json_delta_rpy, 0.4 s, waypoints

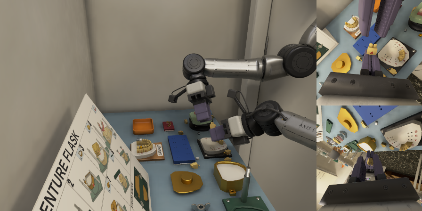R 509 -28 133, -29 59 -75, -24 -81 -54, 21. L 470 11 95, 82 -25 -52, -49 -77 -41, 1. Base. Camera 474 751 501, 21 -90 -39, -97 -22 -1

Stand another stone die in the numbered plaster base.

{"right": {"position": {"x": -3.4, "y": 1.0, "z": 0.7}, "rotation": {"roll": 5.0, "pitch": -9.1, "yaw": 13.6}}, "left": {"position": {"x": -4.1, "y": 4.2, "z": -7.2}, "rotation": {"roll": -3.3, "pitch": 6.6, "yaw": -7.2}, "grip": 0.00}}
